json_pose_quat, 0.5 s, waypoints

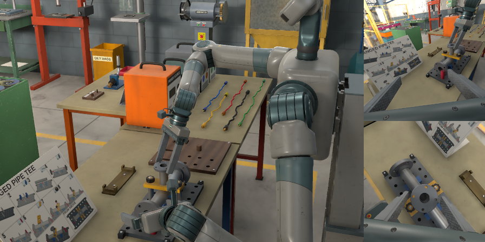R 530 11 178, 25 24 -94, 70 -71 0, 88. L 428 425 261, 65 -65 -41, -71 -71 0, 128. Base. Camera -8 1430 986, 29 -88 -38, -95 -31 -1
{"right": {"position": [0.530, 0.011, 0.178], "rotation": [0.066, -0.911, -0.374, -0.163], "gripper": 0.088}, "left": {"position": [0.428, 0.425, 0.261], "rotation": [0.209, 0.775, -0.321, 0.503], "gripper": 0.128}, "base": [0.000, 0.000, 0.000]}

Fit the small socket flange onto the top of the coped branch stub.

{"right": {"position": [0.522, 0.003, 0.231], "rotation": [0.067, -0.913, -0.367, -0.164]}, "left": {"position": [0.428, 0.424, 0.261], "rotation": [0.208, 0.775, -0.321, 0.503]}}
